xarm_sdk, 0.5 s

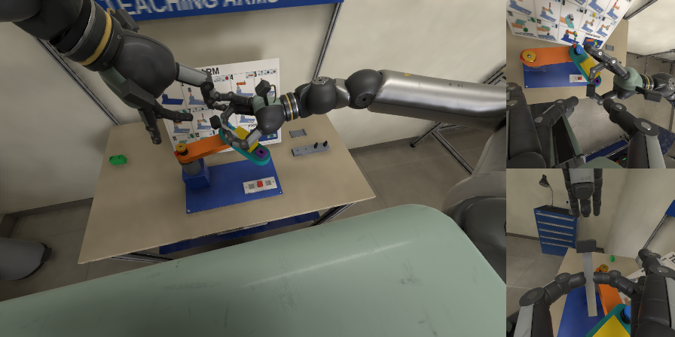R 420 -9 1170, 3 96 -26, 97 4 25, 6, tips 0 -14 128, 23 78 145, 0 9 129, -23 83 144. L 396 28 1261, 25 -44 -86, -5 -90 44, 37, tips 0 28 145, 23 -100 131, 0 -26 147, -23 -99 133. Base. Camera 120 -15 1488, 49 -11 -86, -22 -98 0
right.set_servo_cartesian([420.5, -8.9, 1169.9, 136.2, -68.6, 133.9])
right.set_gripper_position(42)
right.move_thumb(0.0, -14.5, 127.8)
right.move_index(23.0, 77.7, 145.2)
right.move_middle(0.0, 9.5, 129.4)
right.move_ring(-23.0, 82.7, 143.8)
left.set_servo_cartesian([395.9, 28.1, 1261.0, 152.9, -14.1, 3.7])
left.set_gripper_position(247)
left.move_thumb(0.0, 28.0, 145.0)
left.move_index(23.0, -100.4, 131.2)
left.move_middle(0.0, -26.3, 146.8)
left.move_ring(-23.0, -98.7, 132.7)
base.move(0.0, 0.0, 0.0)

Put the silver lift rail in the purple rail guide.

right.set_servo_cartesian([420.3, -8.8, 1168.4, 136.4, -68.6, 133.7])
right.set_gripper_position(0)
right.move_thumb(0.0, -6.9, 123.6)
right.move_index(23.0, 78.2, 144.9)
right.move_middle(0.0, -3.0, 122.0)
right.move_ring(-23.0, 87.9, 140.4)
left.set_servo_cartesian([402.7, 10.1, 1223.1, 152.9, -14.0, 3.7])
left.set_gripper_position(227)
left.move_thumb(0.0, 26.2, 144.5)
left.move_index(23.0, -102.9, 128.8)
left.move_middle(0.0, -25.1, 146.7)
left.move_ring(-23.0, -103.3, 128.3)
